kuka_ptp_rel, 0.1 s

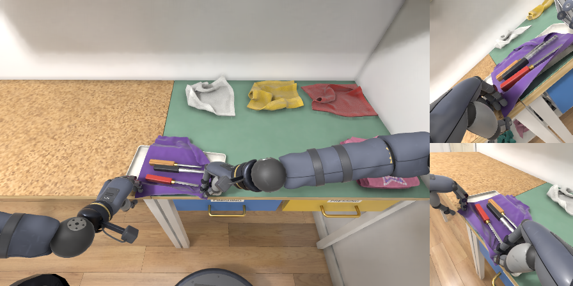R joints 78 31 -113 118 -150 34 -87, 379 57 846, -27 38 -88, 82 57 0, 0, tips 14 40 125, 21 50 125, 4 48 126, -13 47 122, -28 49 109. L joints 61 76 -123 137 -30 -61 109, 363 264 813, 30 -2 -95, -95 8 -30, 21, tips 15 -29 124, 21 -65 126, 4 -65 125, -13 -66 121, -28 -67 109. Torso joints 696. Base. Head 5 52. Camera 125 7 1400, 61 5 -79, 9 -100 0

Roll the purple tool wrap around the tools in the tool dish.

R: GRIP(0.1)
L: PTP_REL {A1 -0.86, A2 -0.07, A3 -0.12, A4 -0.31, A5 -2.27, A6 -0.58, A7 1.23}
L: GRIP(21.2)
